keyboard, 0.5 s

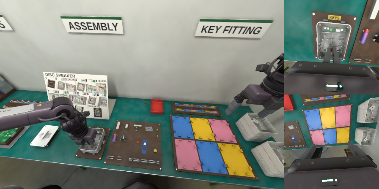R 393 340 237, 0 100 0, 99 0 -11, 110. L -282 597 226, 0 100 -1, 100 0 -9, 7. Base. Camera 645, 0 71 70, 100 0 0

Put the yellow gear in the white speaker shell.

L> a1 f12 x1
